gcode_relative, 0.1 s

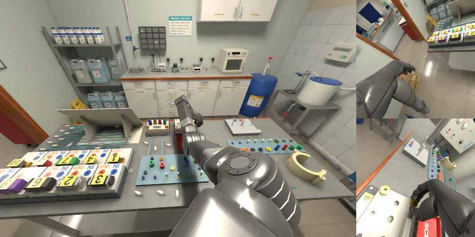R 392 -636 75, 1 0 -100, -80 -60 -1, 14, tips 15 32 124, 24 61 125, 6 61 124, -10 42 56, -22 41 51. L 260 523 485, 0 0 -100, -100 0 0, 96, tips 15 12 123, 21 -106 124, 4 -106 125, -13 -107 122, -28 -104 102. Base. Head -48 38. Camera 48 -63 640, 53 -59 -61, -75 -67 0

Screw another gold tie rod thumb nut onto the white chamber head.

T1 G91 G1 X0.2 Y-0.1 Z0.3 A0.0 B0.0 C-1.2 S0.0
